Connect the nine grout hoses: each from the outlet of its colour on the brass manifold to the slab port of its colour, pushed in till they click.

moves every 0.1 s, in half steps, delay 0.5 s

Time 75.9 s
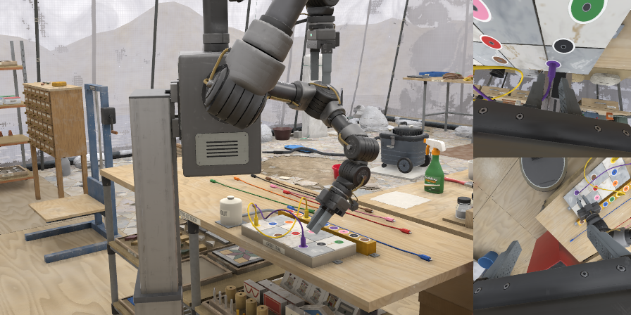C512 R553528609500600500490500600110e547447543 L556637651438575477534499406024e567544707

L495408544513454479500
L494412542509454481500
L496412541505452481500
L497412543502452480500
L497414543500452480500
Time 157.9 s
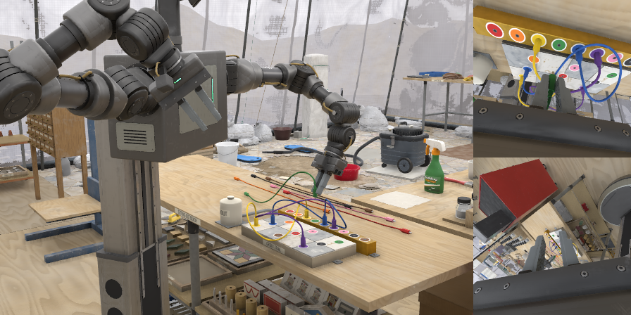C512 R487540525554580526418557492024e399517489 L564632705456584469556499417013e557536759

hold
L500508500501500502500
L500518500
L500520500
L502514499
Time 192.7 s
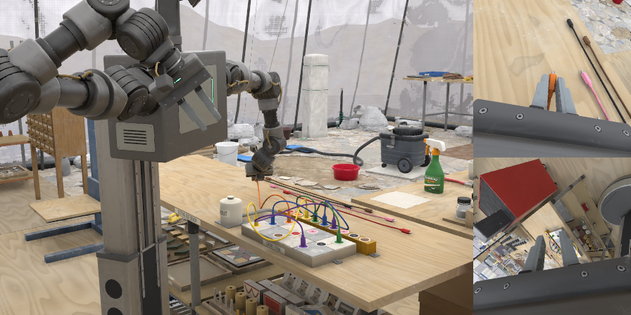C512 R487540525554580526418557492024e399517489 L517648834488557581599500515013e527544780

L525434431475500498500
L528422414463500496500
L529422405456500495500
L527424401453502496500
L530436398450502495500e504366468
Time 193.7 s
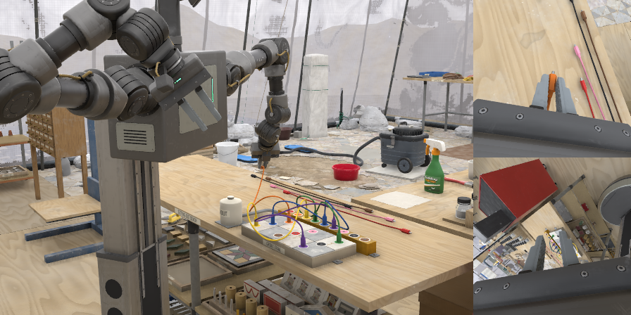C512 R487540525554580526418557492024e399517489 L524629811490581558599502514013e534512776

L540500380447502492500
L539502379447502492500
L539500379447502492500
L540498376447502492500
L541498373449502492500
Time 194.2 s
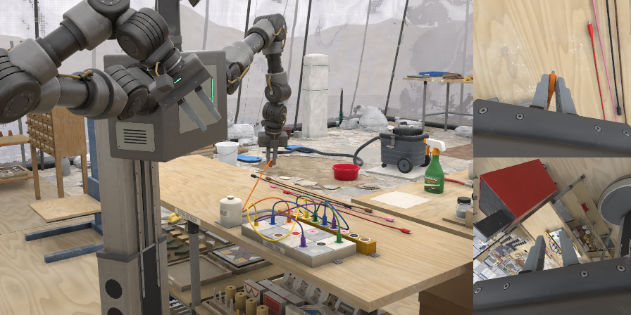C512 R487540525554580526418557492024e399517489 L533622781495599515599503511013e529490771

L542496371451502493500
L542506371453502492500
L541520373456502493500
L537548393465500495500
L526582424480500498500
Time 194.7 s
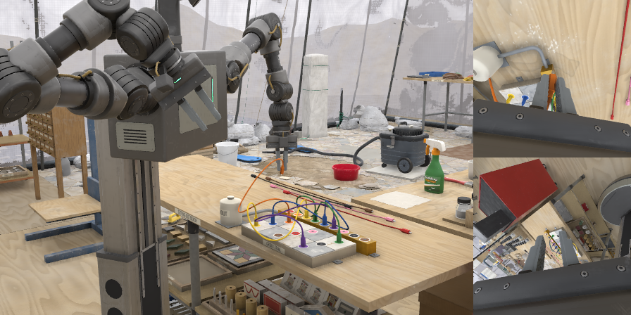C512 R487540525554580526418557492024e399517489 L541622755500597477600502509013e526492773

L515602454
L505598481
L500570496
L498536501
hold
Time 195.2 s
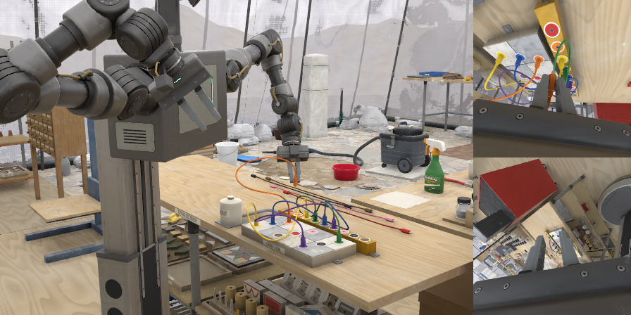C512 R487540525554580526418557492024e399517489 L551630725504583445600500507013e528513779

hold
hold
hold
hold
L500500500
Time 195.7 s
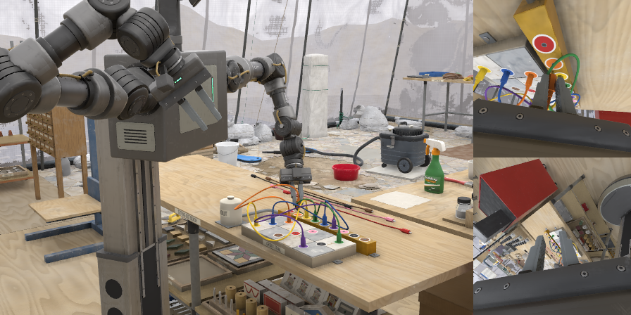C512 R487540525554580526418557492024e399517489 L551645722504583444600500507013e530528780

L492502501
L477508503
L473514503
L482518503
L494516501
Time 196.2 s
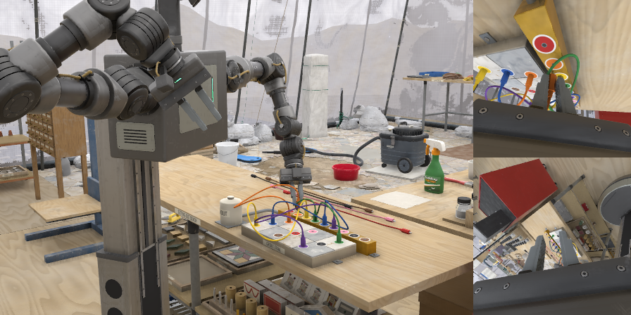C512 R487540525554580526418557492024e399517489 L551645723504583444600500507013e530528780

hold
L508502499
L522500499
L533500497
L539500494
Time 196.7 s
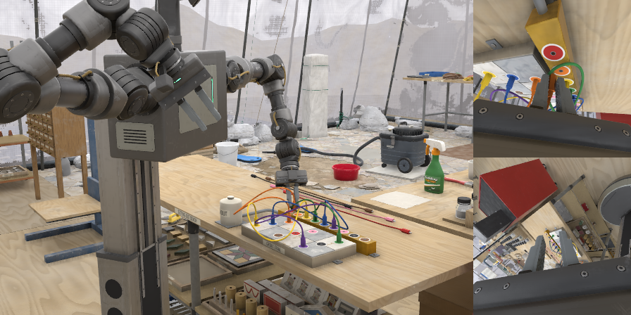C512 R487540525554580526418557492024e399517489 L547647723504583444600500507013e530530780

L540498496
L540500496
L533500495
hold
L498498501
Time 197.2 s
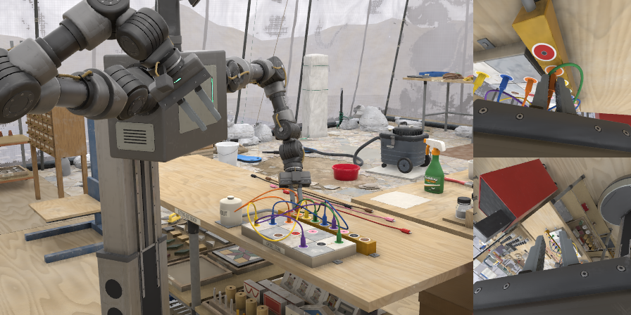C512 R487540525554580526418557492024e399517489 L553648722504583444600500507013e530532780

L477498503
L465498504
L460500504
L468500503
hold
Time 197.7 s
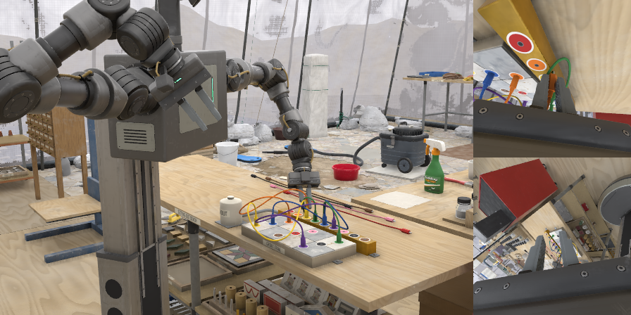C512 R487540525554580526418557492024e399517489 L558648722504583444600500507013e531534779

L494504502
L500510500
L500518500
L500524500
L500530500
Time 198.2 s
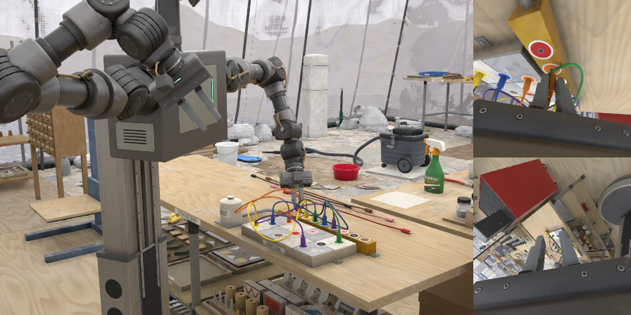C512 R487540525554580526418557492024e399517489 L551648723504583444600500507013e530532780

L500534500
L500536500
hold
L500524500
L500514500
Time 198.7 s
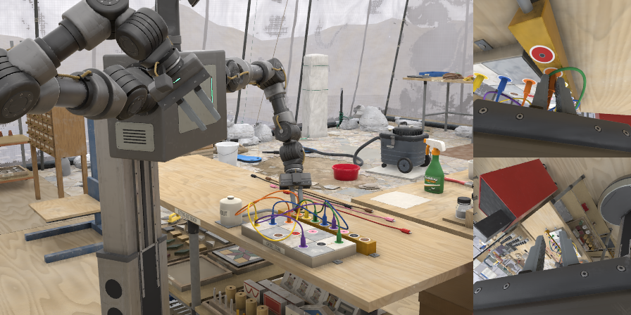C512 R486540525554580526419557492024e399517489 L551650723505582443600499507013e530533780

L500506500
L500500500
L500498500
hold
hold
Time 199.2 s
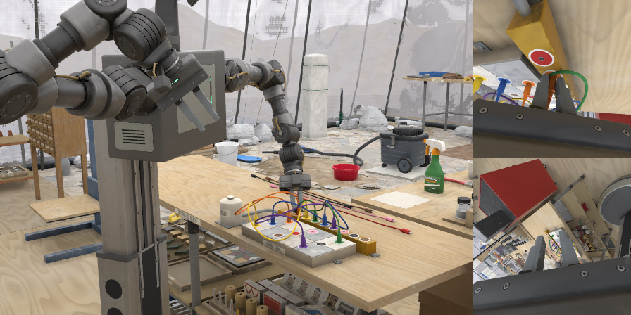C512 R486541524554580526419558492024e399517489 L551651723505581442600499507013e530535780

L500498500502500499511
hold
hold
hold
L500500500
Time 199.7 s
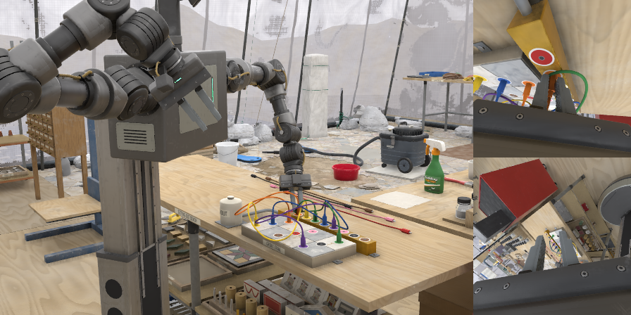C512 R487540525554580526418557492024e399517489 L551651723504583444600500507013e530534780

hold
hold
hold
hold
L500502500
hold
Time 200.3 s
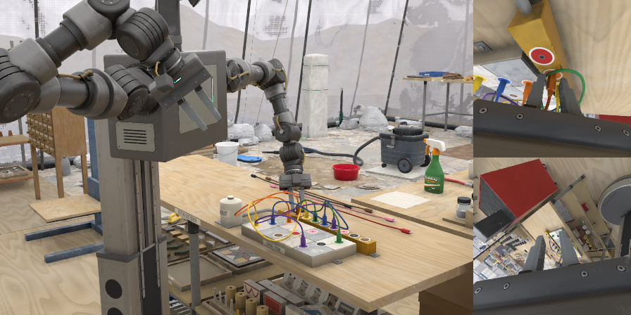C512 R487540525554580526418557492024e399517489 L551650723505583445600499507024e530534780

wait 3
L498494505
L497464523
L496428545
L495398554498502496500
L497388545496504491500
L508402523494512476500
L525422502494520461500
L543448488492526451500
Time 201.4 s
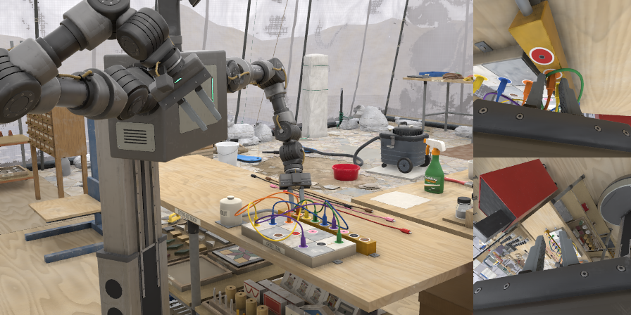C512 R487540525554580526418557492024e399517489 L551648724505583444600499507024e530531780

L555468485492526447500
L560482483494524446500
L560488483497522447500
L559490481499522448500
L557492480503522446500
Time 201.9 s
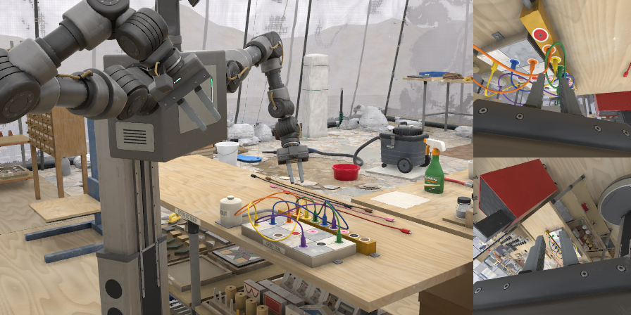C512 R486540525554580526418557492024e399517489 L552625732512580442599486500024e528507778

L555494481505522446500
L556496483505520446500
L556496484507520445500
L554496483509520446500
L554494483514520446500
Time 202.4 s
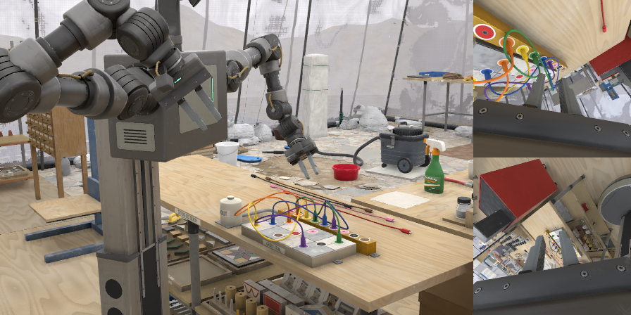C512 R487540525554580526418557492024e399517489 L566620728532568434582445483024e527511780

L556494483515518448500
L556496483517518449500
L556500483520518450500
L556502483524518448500
L556504483526518450500
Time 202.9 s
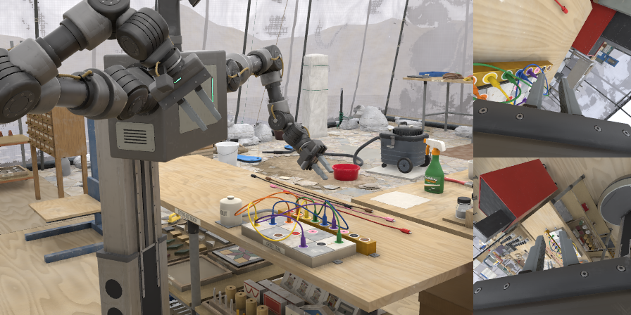C512 R487540525554580526418557492024e399517489 L581619723549552430540415466024e528524781

L556510483528520453500
L556514484531520456500
L554520483532520458500
L554526483535522459500
L554534483536522463500
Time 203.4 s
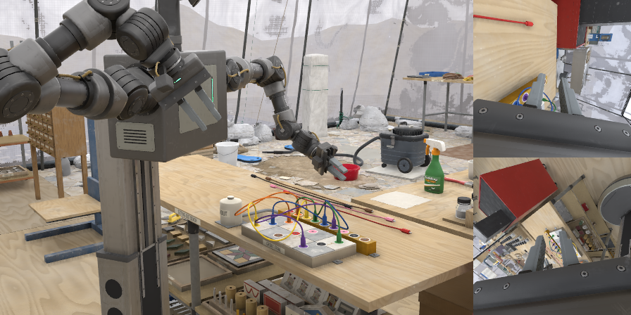C512 R487540525554580526418557492024e399517489 L593618719557541429500413450024e530532780

L552540484540524466500
L548546484540524467500
L548552486540526467500
L548558486539528470500
L550560485540530472500
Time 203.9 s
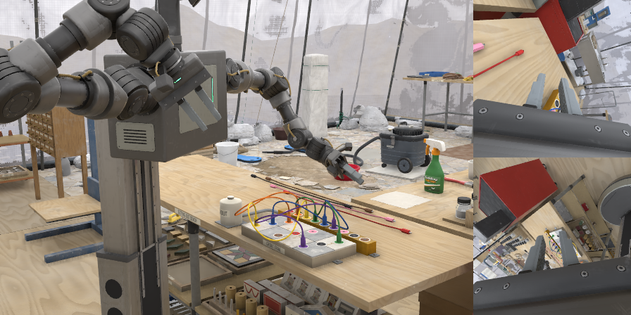C512 R487540525554580526418557492024e399517489 L606622715559537428461435435024e533543777

L552566484539530474500
L554568483536528478500
L553566482524520485500
L549558483512510493500
L532540488
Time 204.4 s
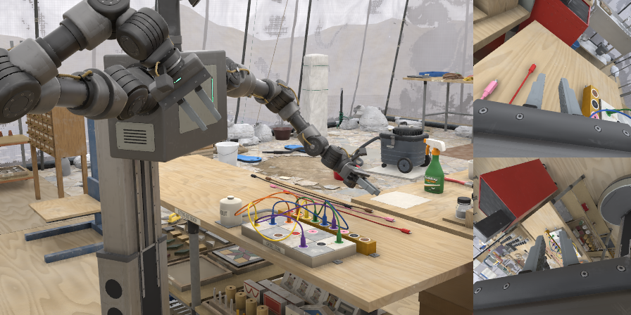C512 R487540525554580526418557492024e399517489 L620635711554545429430477432024e540557769

hold
hold
hold
hold
hold
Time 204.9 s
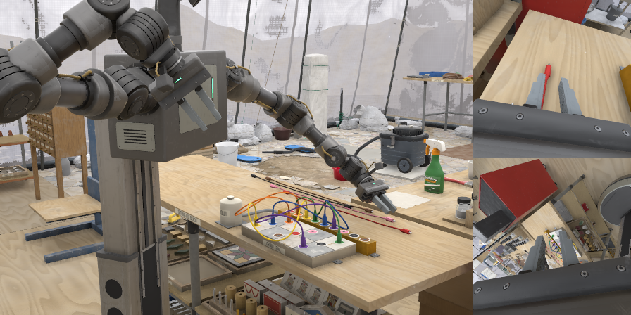C512 R487540525554580526418557492024e399517489 L632651707548553430418500443024e549570754

L515506480
L529514461
L537530445
L537542449503498501500
L524542464
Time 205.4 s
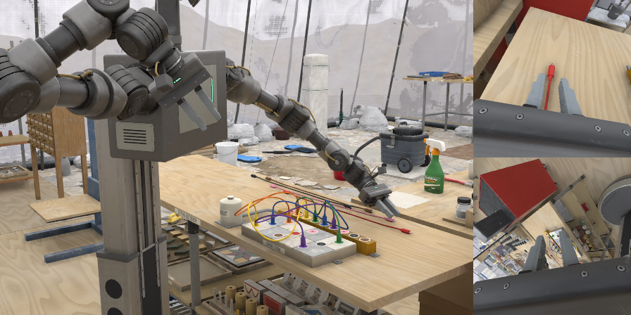C512 R486540525554580526418557492024e399517489 L633651707549553430418500443024e549570754

L512534486
L500520500
L499510503
hold
hold
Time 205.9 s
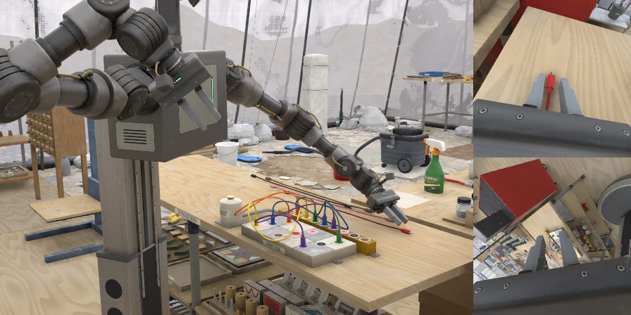C512 R487540525554580526418557492024e399517489 L639656698549553430418500443024e554576744

hold
L500500500500500500476
hold
hold
hold
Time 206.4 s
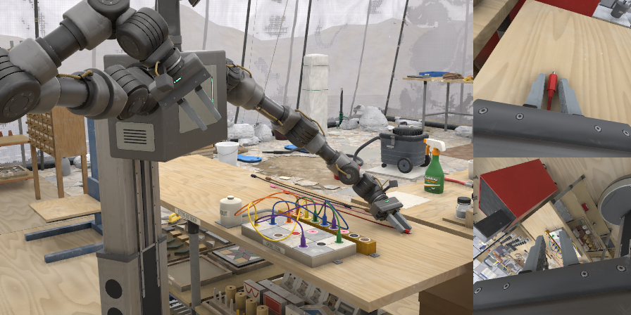C512 R487540525554580526418557492024e399517489 L640661696549553431418500442024e555580737

hold
hold
L500492500
L500474500
L500452500
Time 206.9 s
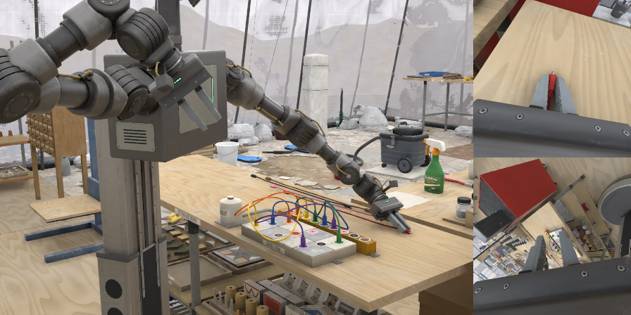C512 R487540525554580526418557492024e399517489 L640661696549553431418500442013e555580737

L500432500
L498436501
L498460501
hold
hold
hold
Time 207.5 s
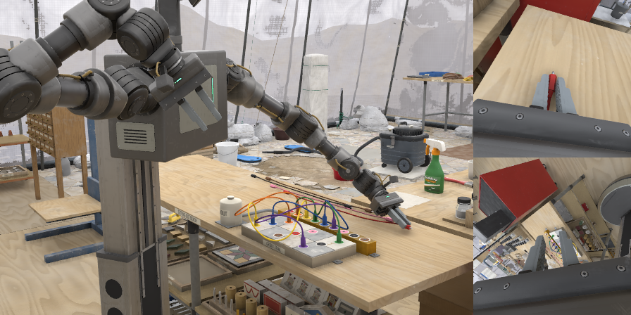C512 R487540525554580526418557492024e399517489 L640654696549554431419500442013e555574745

hold
hold
L475474493498496512500
L449448487498492525500
L433428485497488538500
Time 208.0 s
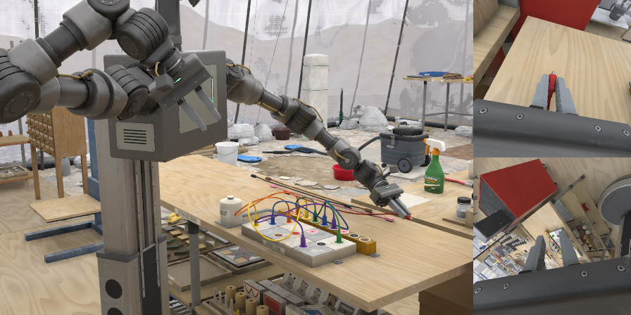C512 R487540525554580526418557492024e399517489 L640649696549554431418500442013e554570748

L426430486496486545500
L430434484498484551500
L431442486499482553500
L435446485501480552500
L431454486501480554500
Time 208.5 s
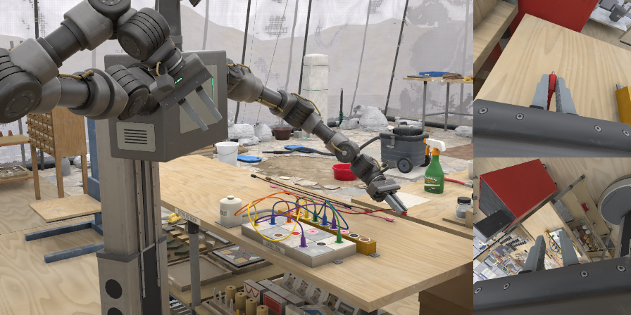C512 R487540525554580526418557492024e399517489 L633641695545559433422489438013e552561757

L428460485503478553500
L424466485505476552500
L423474483507476551500
L421482484507474551500
L420490482509474551500
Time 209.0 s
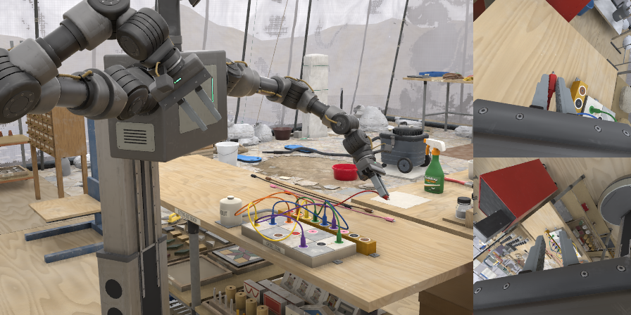C512 R487540525554580526418557492024e399517489 L618628692530572438441462429013e549550764

L419496483511474550500
L418500481512474549500e516494487
L417500484514472548500e521500482
L417500484518472547500e520504481
L417500484518472547500e518508481
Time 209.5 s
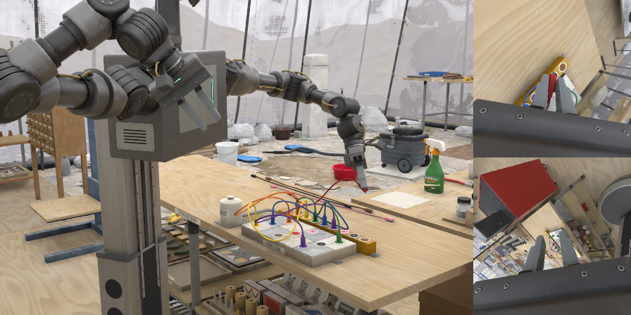C512 R487540525554580526418557492024e399517489 L598621688507584446480448417013e550544765

L413500481520472546500
L411500482521472543500
L407502481523472543500
L404506480524472542500
L404520480526474539500
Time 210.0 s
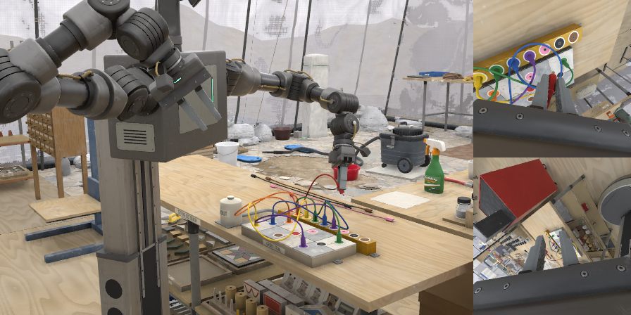C512 R487540525554580526418557492024e399517489 L580621684486588455515457411013e552544763

L409538480524476535500
L427572483516484526500
L450600489507492512500
L473604494
L491588499
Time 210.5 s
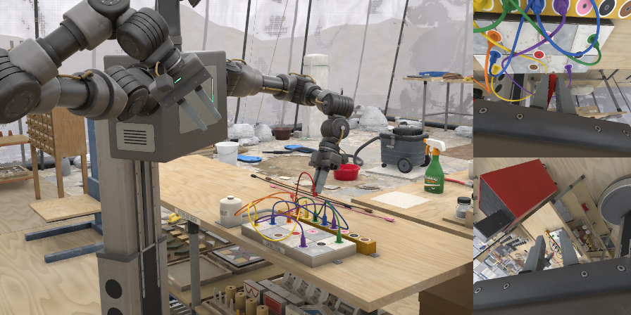C512 R487540525554580526418557492024e399517489 L558622680465587466547485413013e556547758

L500552500
hold
L502502499
hold
hold
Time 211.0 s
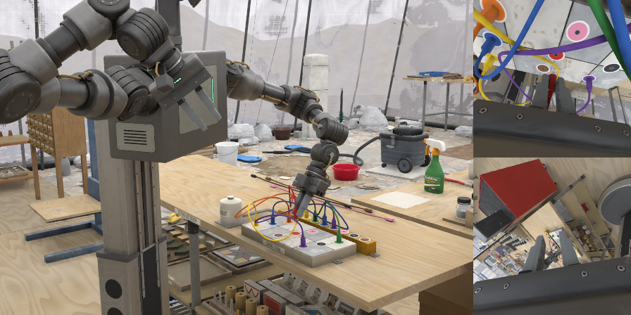C512 R487540525554580526418557492024e399517489 L545641677455584470556501417013e558559751

hold
hold
L500498500
hold
L500498500
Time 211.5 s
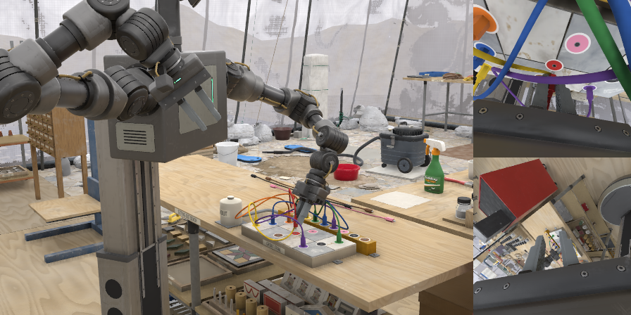C512 R487540525554580526418557492024e399517489 L545646677456585470556500417013e557562750

hold
hold
L500508500501500502500
L500516500
L497520499
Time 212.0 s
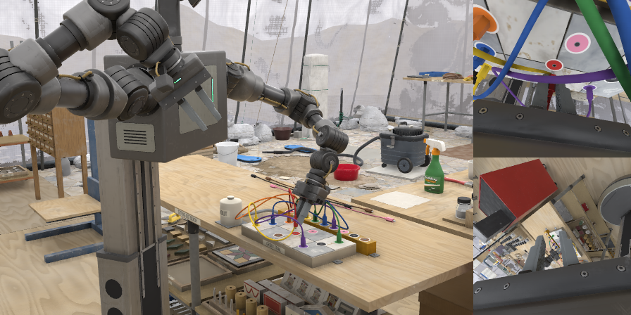C512 R487540525554580526418557492024e399517489 L545646677456585470556500417013e557562750

L499516498
L500514500
L501514502
L500520500
L500526500
L500532500
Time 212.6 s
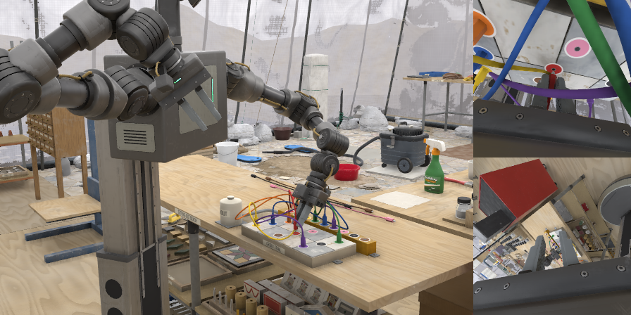C512 R487540525554580526418557492024e399517489 L545649677455584471556501417013e558563749

L500538500
hold
hold
L498522501
L498512501
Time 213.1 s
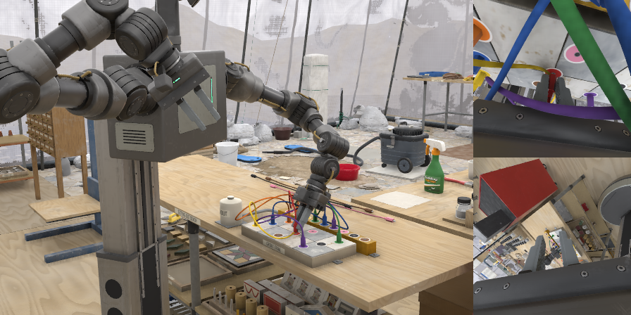C512 R486540525554580526419558492024e399517489 L545651677454583470556501417013e557565748

L498506501
L498502501e503492501
hold
L500500500
hold
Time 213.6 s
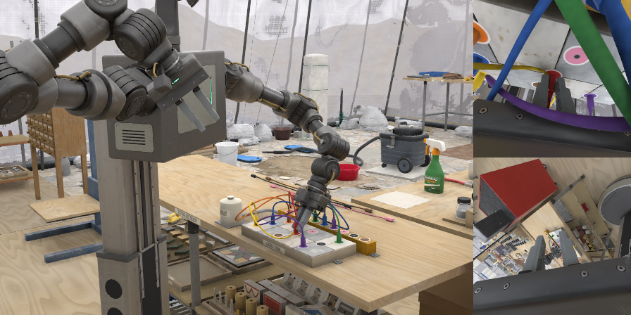C512 R486541525554580526419558492024e399517489 L545651677454583470556501417013e557565748

hold
hold
hold
L500502500
L500510500
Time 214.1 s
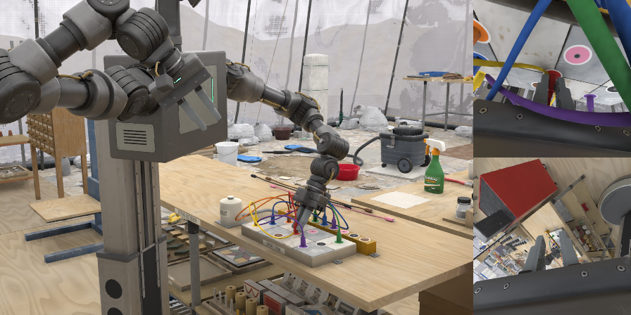C512 R487540525554580526418557492024e399517489 L545651677455584471556501417013e558564748

L500520500
L500530500
L498538501
L498540501
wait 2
L501534502
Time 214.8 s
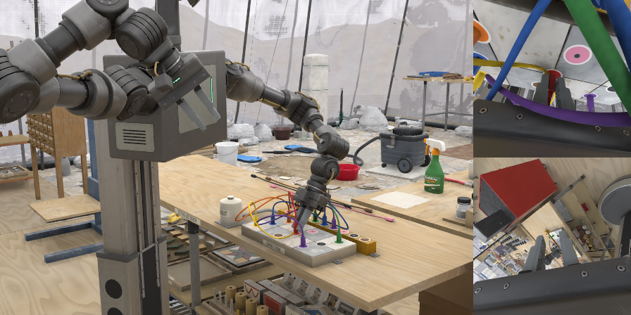C512 R486540525554580526419558492024e399517489 L545651677454584470556501417013e558564748

L501522502
L501510502
L501504502
L501498502
hold
hold
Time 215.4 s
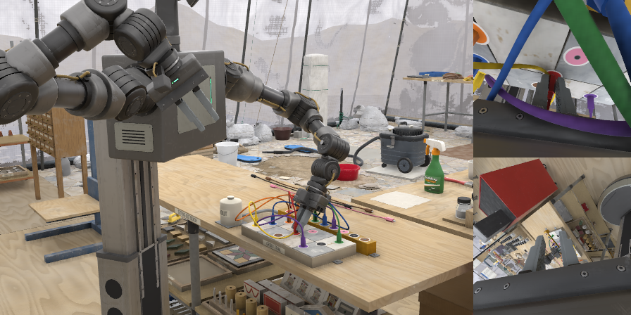C512 R486541525554580526419558492024e399517489 L545652677453583469556501417013e558565748

hold
hold
hold
L501498502500500500511
hold
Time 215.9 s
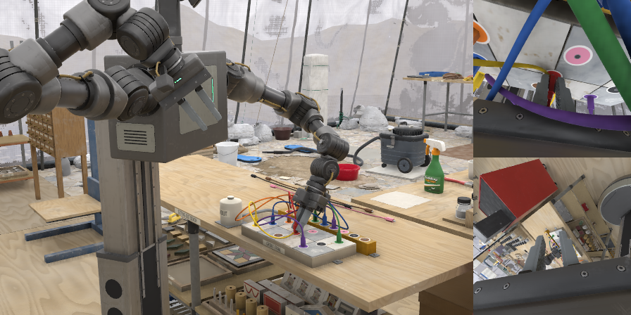C512 R487540525554580526418557492024e399517489 L545652677455584470556501417013e558564748

hold
hold
hold
hold
hold
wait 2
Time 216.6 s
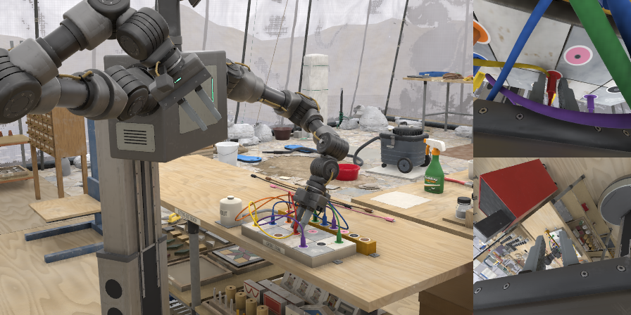C512 R487540525554580526418557492024e399517489 L545651677455584470556501417024e558564748

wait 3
L504498500499500498504
L510496502
L519498505
L525502507
L520508507
L512514503
L505512502
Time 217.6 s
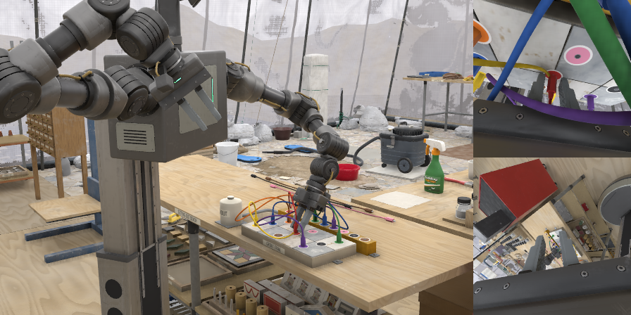C512 R487540525554580526418557492024e399517489 L545651677455584470556501417028e558564749

L501506502
L493506499
L483506496
L475506493
L467506490
